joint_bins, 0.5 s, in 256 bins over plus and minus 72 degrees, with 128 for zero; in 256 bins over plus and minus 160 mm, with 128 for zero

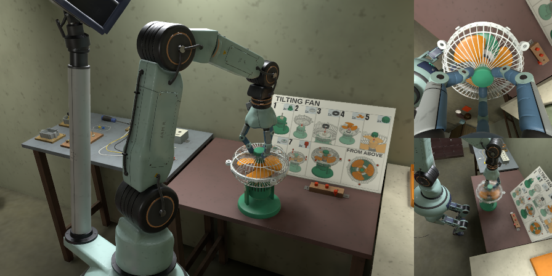R joints 8 -1 108 1 61 54, 387 -51 215, -1 0 -100, 47 -88 0, 36, tips 0 -27 145, 22 13 145, -22 13 145. Torso joints 130. Base. Camera -505 -633 797, 66 60 -45, 65 -76 -5

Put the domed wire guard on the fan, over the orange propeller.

128 128 128 128 128 128 110 128 108 132 149 139 134 105 141 135 128 128 128 128
